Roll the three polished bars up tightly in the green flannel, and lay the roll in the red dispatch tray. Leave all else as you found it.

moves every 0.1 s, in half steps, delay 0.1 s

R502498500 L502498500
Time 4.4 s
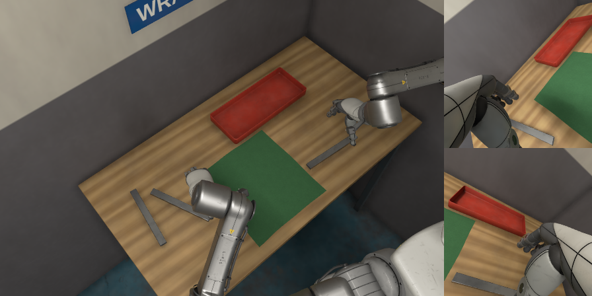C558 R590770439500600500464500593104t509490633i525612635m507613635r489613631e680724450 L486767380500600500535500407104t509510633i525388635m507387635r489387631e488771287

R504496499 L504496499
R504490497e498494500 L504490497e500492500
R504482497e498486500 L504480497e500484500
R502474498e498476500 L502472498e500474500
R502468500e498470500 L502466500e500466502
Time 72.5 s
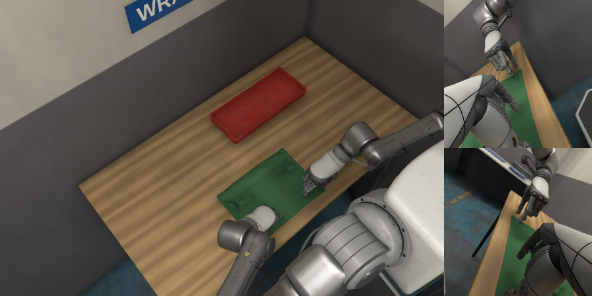C558 R572805403487599493413486453036t513515634i516587635m507547580r489544572e683747440 L531805369509599511434514426036t513485634i516413636m506453580r489457572e488732267

hold
L502500498
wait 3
R502508500 L502508500
R502518502500498500500 L504518501500498500500
R502522500 L504522501
R502520500 L504520499
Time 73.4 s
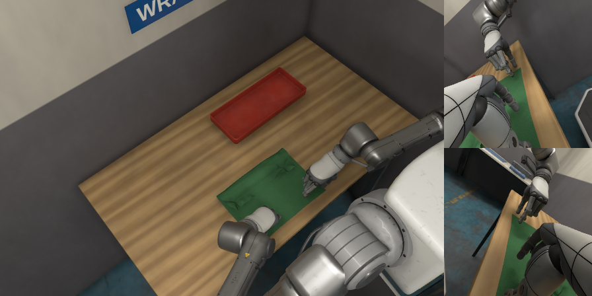C558 R572807403488599493413486453036t513515634i516587635m507547580r489544572e683748440 L532807369509599510434514426036t513485634i516413636m506453580r489457572e488734267

R502516500 L502514500
R500510498 L502508500
R495504495 L507504505
R491504494 L510504510
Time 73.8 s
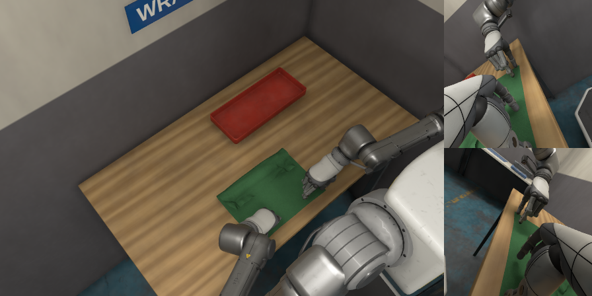C558 R572810403488599493413486452037t513514634i516587635m507547580r489544572e682748439 L532810369509599511434514426036t513485634i516413636m506453580r489457572e489735267

R484504491 L515504513
R483504489t500503500 L515504515t501497500
R486506491503500495500 L515506511496500503500e515526513
R491508494506500489500 L510508508491500506500t501495500e515528515
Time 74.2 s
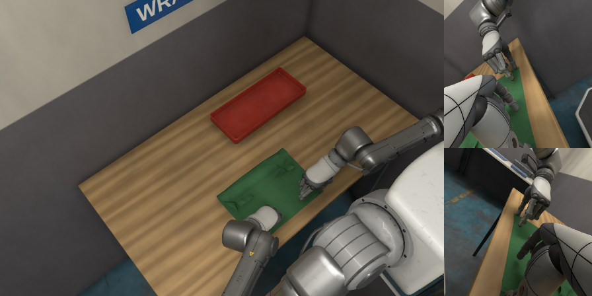C558 R569810401488599494413487452038t512513634i516587635m507547580r489544572e679750439 L534810371508599510434513426039t512488634i516413636m506453580r489457572e491738269

R495508495505500487500t501504500 L507510505487500509500
R497508496506500489500 L505508503489500508500t501495500
R500506498505500493500t501504500 L504506501495500505500t501494500
Rt501504500 L504504501498500502500
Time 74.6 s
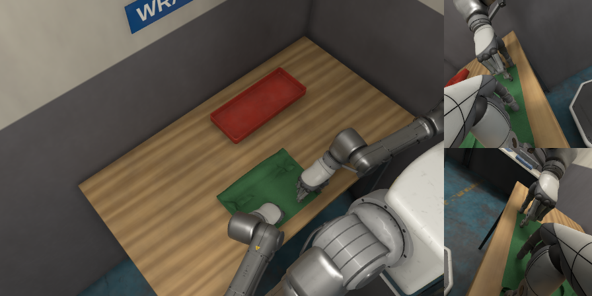C558 R568811400497600498412497452037t513514634i516587635m507547580r489544572e673751439 L535812373502600502434503425038t512487634i516413636m506453580r489457572e493743272

Rt501504500
Rt500501500i500498500 Lt500498500i500502500
Rt500503500i500495500 Lt501497500i500505500
hold
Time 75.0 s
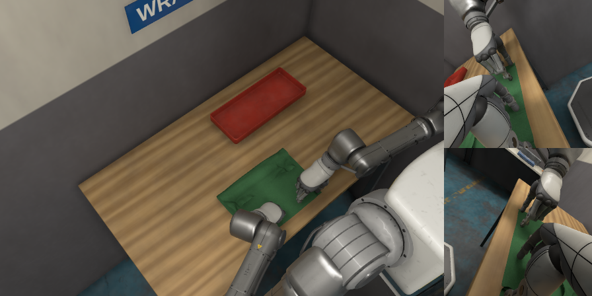C558 R568812401499600500412499452036t513515634i516586635m507547580r489544572e672752439 L535812373501600501434501425036t513485634i516414635m506453580r489457572e494744273

Ri500495500 Li500505500
Ri500496500 Li500505500
Ri500496500 Li500505500
Rt501504500i500496500 Lt501496500i500505500
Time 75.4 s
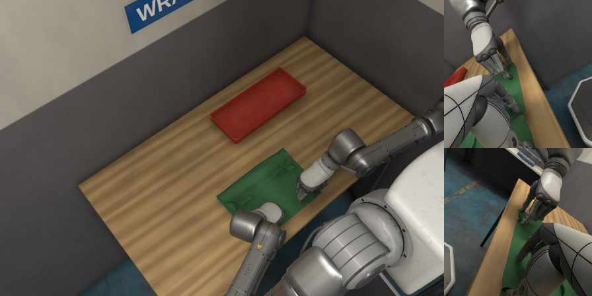C558 R568812401499600500412499452033t513515634i516580635m507547580r489544572e672751439 L535812373501600501434501425033t513485634i516419636m506453580r489457572e494744273

Ri500496500 Li500506500
Rt501505500i500496500 Li500506500
Ri500496500 Lt501496501i500506500
Rt501505500i500496500 Lt501496500i500507499
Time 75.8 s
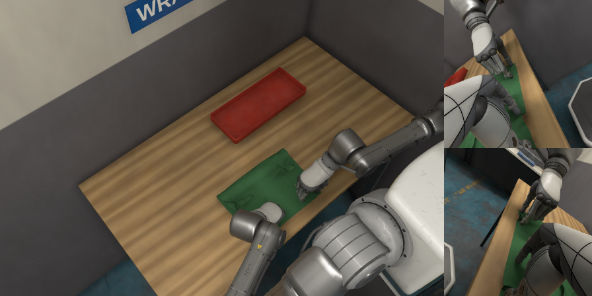C558 R568812401499600499412499452029t513516634i516576635m507547580r489544572e672751439 L535812373501600501434502425029t513483634i516423636m506453580r489457572e494744273

Rt501505500i500496500 Lt501495500i500507499
Rt501505500i500496500 Lt501495500i500506500
Rt501505500i500496500 Lt501495500
Rt501505500i500496500 Lt501494500i500505500
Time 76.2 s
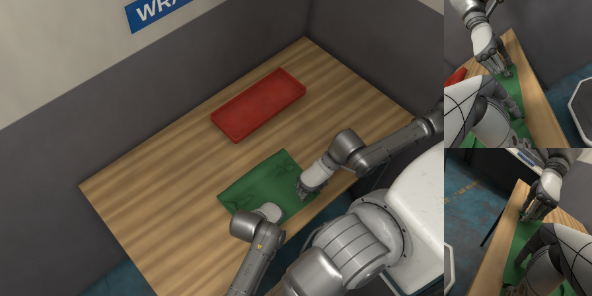C558 R568812400499600500412499452024t513519634i517571635m507547580r489544572e672751439 L535812373501600501434501425023t513481634i516430635m506453580r489457572e494744273

Rt501506500i500496500 Lt501494500i501506500
Ri500496500 Lt501494500i501506500
Rt501506500i500495500 Lt501494500i501506500
Rt501506500i500495500 Lt501494500i501507500
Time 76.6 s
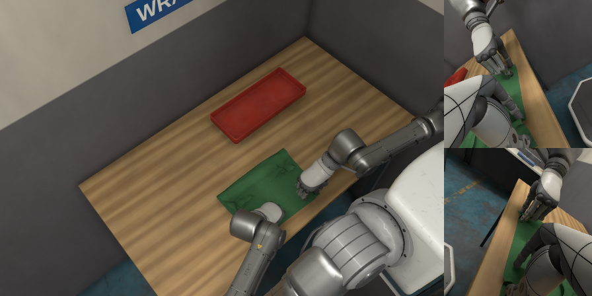C558 R568812401499600499412499452019t514522634i517566635m507547580r489544572e672751439 L535811373501600501434502425015t514475634i517435636m506453580r489457572e494744273

Rt501506500i500495500 Lt501495500i501508499
Rt501506500i501495500 Lt501495500i501509499
Rt501506500i501495500 Lt501495500i501508498
Rt501507500i501495500 Lt501495500i501506499
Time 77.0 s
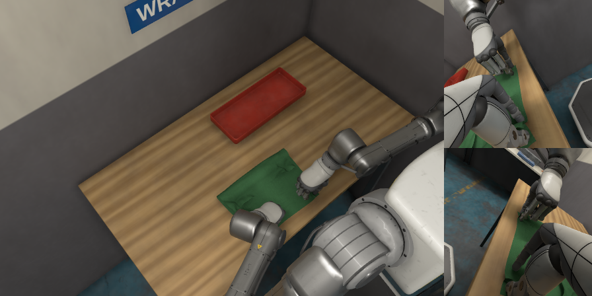C558 R568812401499600499412499452013t514526634i517561636m507547580r489544572e672751439 L535811373501600502434502425006t515469634i518441636m506453580r489457572e494744273

Rt501507500i500495500 Lt501495500
Rt501507500i500494499 Lt501494500
Rt501507500 Lt501493500
Rt501507499 Lt501492499
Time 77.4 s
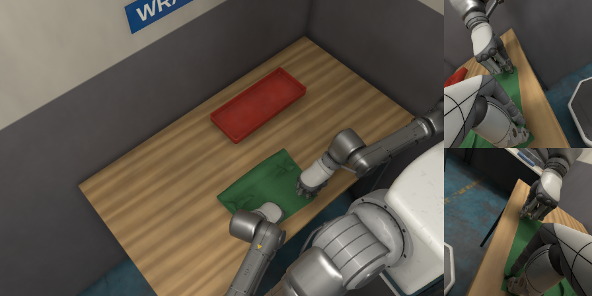C558 R568811401499600499412499452003t515532635i518554635m507547580r489544572e672751439 L535811373501600501434501425000t516466635i519447635m506453580r489457572e494744273

Rt501508500i500499500 Lt502491499
Rt501507500 Lt502491499
Rt501507500
Rt501506499i500501500 Lt501495499i499500500
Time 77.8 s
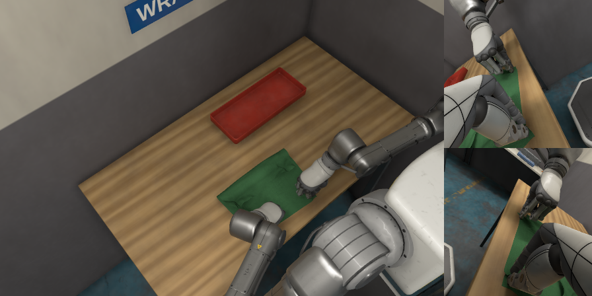C558 R568811401498600499412498452000t516537635i518553635m507547580r489544572e672751439 L535811373501600501434501425000t516463635i519447635m506453580r489457572e494744273

Rt502518494i502488495m500500498r500500498 Lt502482494i502514495m500500498r500500498
Rt504531487i505474487m500500496r500500497 Lt504469486i505527486m500500496r500500497
Rt505539480i507465479r500500497 Lt506460480i508536479r500500497
Rt505539480m500500497r500500497 Lt505460480m500500497r500500497
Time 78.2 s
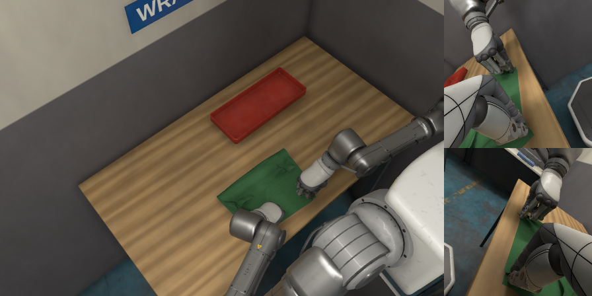C558 R568811401498600499412498452000t517539635i518554635m507547578r489544570e672751439 L535811373501600501434501425000t517461635i518446635m506453578r489457570e494744273

Rt505539480m500500497r500500497 Lt505460480m500500497r500500497
Rt505539480m500500497r500500497 Lt505461480m500500497r500500497
Rt505539480m500500497r500500497 L502504498t505461480m500500497r500500497
Rt505539480m500500497r500501497 Lt505461481m500500497r500499497
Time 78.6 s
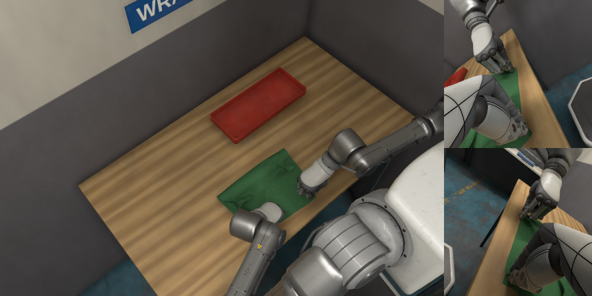C558 R568811401498600499412498452000t517540635i519553635m507547574r489544566e672751439 L535811373501600501434502425000t517460635i518446635m506453574r489457566e494744273

Rt505539480m500500497r500501497 Lt505461481m500500497r500499497
Rt505539480m500500497r500501497 Lt505461481m501500497r500499497
R502502500t505539480m500500497 Lt505461481m501500497r500499498
Rt505539480m500501498r500501498 L500502498t505461481m500499498
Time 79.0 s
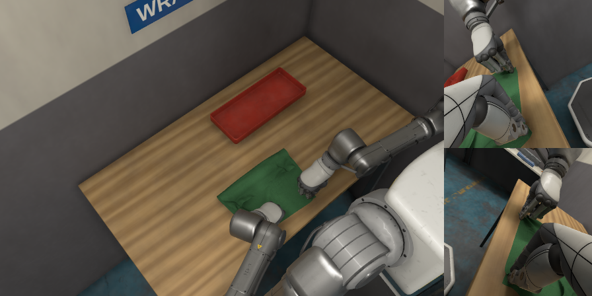C558 R568811401498600499412498452000t517540635i519553635m507548570r489545562e673751439 L535811373501600501434502425000t517459635i518446635m507453570r489455562e494744273

R498500502t505539480m500501498 L496500501t505461481m500499498r500498499
R498498509t505539480 L493498506t505461481
R492490520t505539480 L482490514t505461481
R488480531t505539480 L474478522t505461481
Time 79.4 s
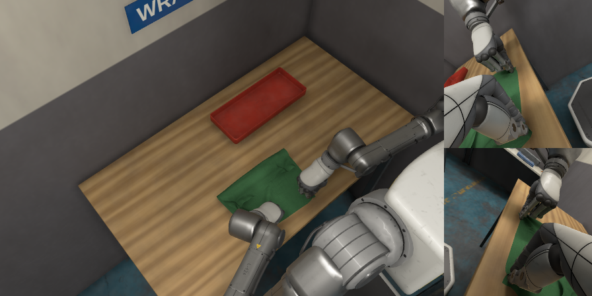C558 R567811401498600499412498452000t517540635i519553635m507549568r489546560e672751440 L534811373501600501434502425000t517459635i518446635m507452568r489453560e493744273

R483466536t505539480 L469462527t505461480
R480454541t505539480 L468450531t505461480
R479444537t505539480 L472440530t505461480
R478438533t505539480 L475436530t505461480
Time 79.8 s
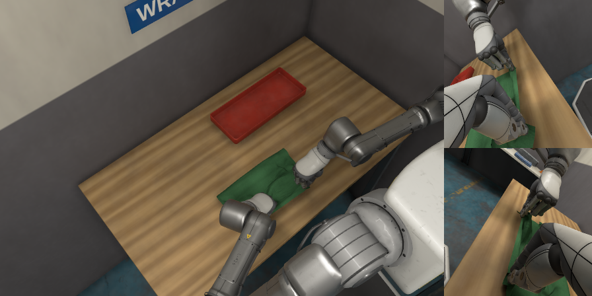C558 R564807407498600499412498452000t517540635i519553635m507549567r489546560e669746446 L529806378501600501434502425000t517459635i518446635m507452568r489453560e487740278

R474438534t505539480 L472438534t505461480
R471444539t505539480 L469444539t505461480
R470454541t505539480 L468452543t505461480
R470462541t505539480 L468462543t505461480
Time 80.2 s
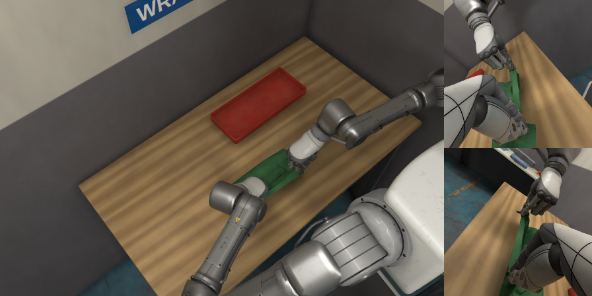C558 R558793416498600499412498452000t517540635i519553635m507549567r489546560e664737453 L522792386501600501434502425000t517459635i518446635m507452568r489453560e479733285

R478474531t505539480 L476474532t505461480
R488484519t505539480 L486482519t505461480
R495492507t505539480 L495490507t505461480
R500496502t505539480 Lt505461480
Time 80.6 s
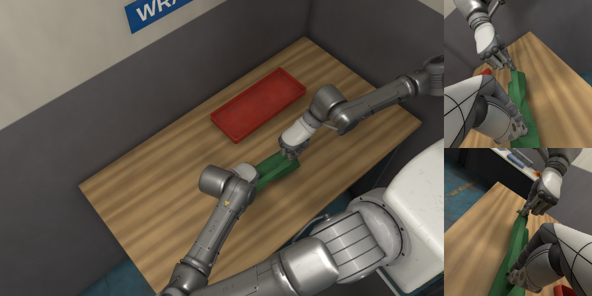C558 R552788423499600499412498452000t517540635i519553635m507549567r489546560e659732457 L516787393502600501434502425000t517459635i518446635m507452568r489453560e475730291

Rt505539480 Lt505461480
Rt505539480 Lt505461480
Rt505539480 Lt505461480
Rt505539480 Lt505461480
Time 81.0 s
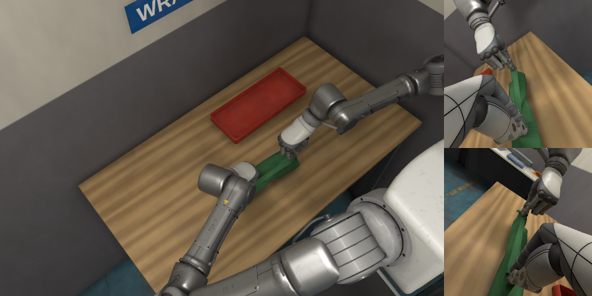C558 R552787423498600499412498452000t517540635i519553635m507549567r489546560e659731457 L516786394501600501434502425000t517459635i518446635m507452568r489453560e475730291

Rt505539480 L502498500t505461480
Rt505539480 Lt505461480
Rt505539480 Lt505461480
Rt505539480 Lt505461480
Rt505539480 Lt505461480
Rt505539480 Lt505461480
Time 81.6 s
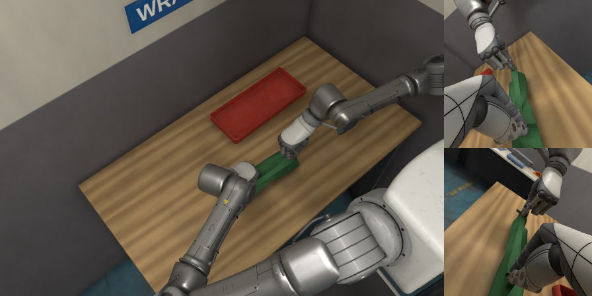C558 R552787423498600499412498452000t517540635i519553635m507549567r489546560e659731457 L516786394501600501434502425000t517459635i518446635m507452568r489453560e475730291

Rt505539480 Lt505461480
Rt505539480 Lt505461480
Rt505539480 Lt505461480
Rt505539480 Lt505461480
Rt505539480 Lt505461480
Rt505539480 Lt505461480
Rt505539480 Lt505461480
R502498500t505539480 L500498500t505461480
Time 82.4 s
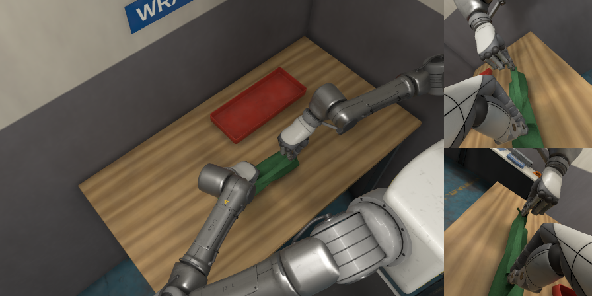C558 R552787423498600499412498452000t517540635i519553635m507549567r489546560e659731457 L516786394501600501434502425000t517459635i518446635m507452568r489453560e475730291

R497498507t505539480 L495498507t505461480
R491498518t505539480 L487498517t505461480
R479498535t505539480 L474498532t505461480
R469500549t505539480 L460500545t505461480e492502540
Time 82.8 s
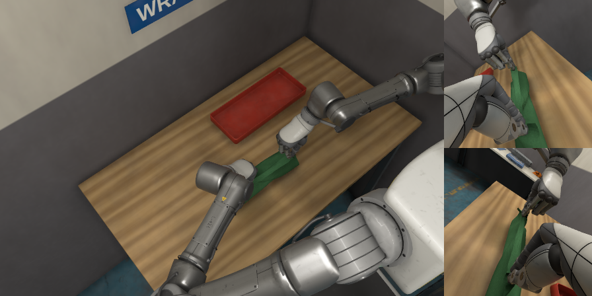C558 R550787426498600499412498452000t517540635i519553635m507549567r489546560e658731458 L514786396501600501434502425000t517459635i518445635m507452568r489453560e474729293

R461506557t505539480 L452506555t505461480e494506550
R457514560t505539480 L451516559t505461480
R459526557t505539480 L454528556t505461480
R464536552t505539480 L459538551t505462480
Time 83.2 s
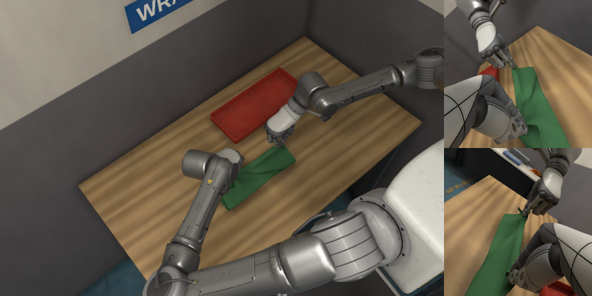C558 R543789436499600499412498452000t517540635i519553635m507549567r489546560e651727460 L505788406502600501434502425000t517459635i518445635m507452568r489453560e473730302

R469548547t505539480 L464548544t505462481
R474554540t505539480 L469556539t505462481
R481558528t505539480 L477560527t505462481
R491556518t505539480 L485560517t505463481
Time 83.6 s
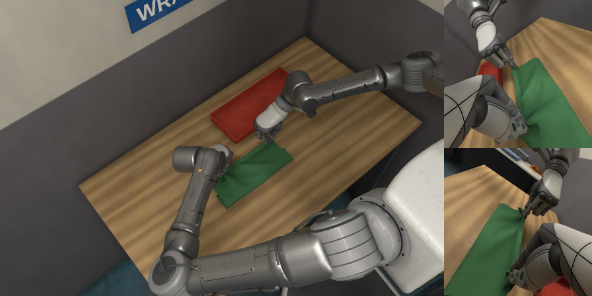C558 R534800446498600498412498452000t517540635i519553635m507549567r489546560e642728458 L496799417502600501434502425000t517458635i518445635m507452568r489453560e475734312

R498548511t505539480 L494552509t505463481
R501538506t505539480 L497540505t505463481
R503526504t505539480 L498526500t505463481
R502516502t505538481i507466480 L500516500t505464481
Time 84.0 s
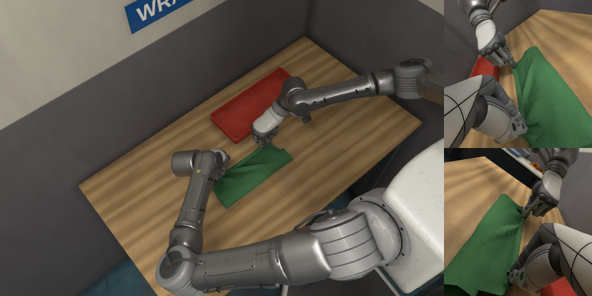C558 R533809448498600499412498452000t517540635i519553635m507549567r489546560e638732455 L494809420502600501434502425000t517458635i518445635m507452568r489453560e478738317

R503508504t502523490i503482491m500499503r500500502 L500508500t502479490i504520490m500500503r500501502
R501502504t498492499i499514501m500499506r500498506 L498502500t497511500i500487501m500501506r500503507
R499498504t495469500i498533502m500499511r500499508 L496498503t494534500i498467501m499501511r500501508
R499496504t494463499i498540500m500500510r500499506 L497496505t494538500i498461500m499502508r500501506
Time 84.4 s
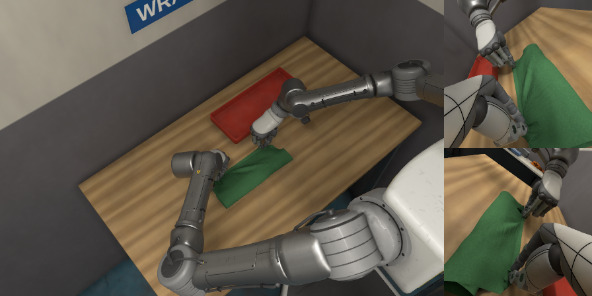C558 R532811449498600499412498452000t517541634i519556635m507547571r489545563e637733454 L494811420502600501434502425000t517458634i518444635m507452571r489455563e478739318

R498488502t496474499m500499504r500499506 L499488504t496526499i499471499m500500505r500501505
R500478502t499491498m500500502 L500478502t499508499i500488499m500500502
R500460502500504500500t500499500i500503500 L500460502500498500500i500498500
R500448502500508500500e506476517 L502448502500494500500
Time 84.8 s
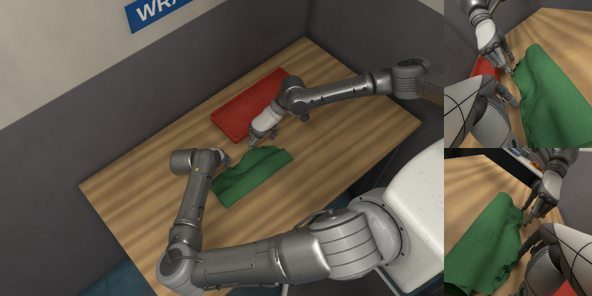C558 R531809450498600499412498452048t511506634i517595635m507547579r489543571e636732454 L493809421501600501434502425048t511494634i516405636m507453579r489457571e478738318

R503458495498516498500 L508458498500484498500
R506478489498526498500 L513478493498472498500
R511494483498534498500 L518492488498466498500
R510498482496538499500 L520496488498464498500
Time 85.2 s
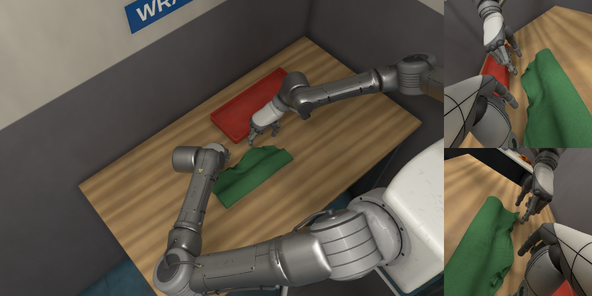C558 R532801450499600498407499462048t511507634i517595636m507547580r489543572e640730457 L494802421502600501443502418047t511493634i516406636m507453580r489457571e477737315

R512500479496538499500 L520500488499462496500
R510500480496538501500 L520500486499462496500
R510500480498538500500 L520500486499462496500
R512500479498538500500 L520500486498462498500
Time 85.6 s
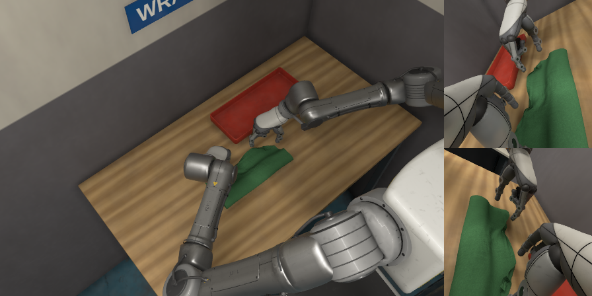C558 R534801445499600495400499492048t511507634i517595636m507547580r489543572e646738452 L498801418505600500470501405047t511493634i516406636m507453580r489457571e481743308

R512500481496538501500 L520500486498462498500
R510500480496538501500 L521500485499462496500
R510500480496538501500 L521500485499462496500
R510500482498538500500 L520500486500462498500
